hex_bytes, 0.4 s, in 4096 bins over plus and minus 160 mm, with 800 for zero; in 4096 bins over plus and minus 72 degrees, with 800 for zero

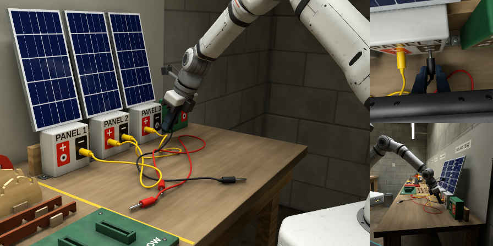R -42 321 1145, -36 90 23, 55 1 83, 15. Camera 375, 1 26 96, 100 -3 0

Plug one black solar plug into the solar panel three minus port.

8D87FE85F800800800FFF
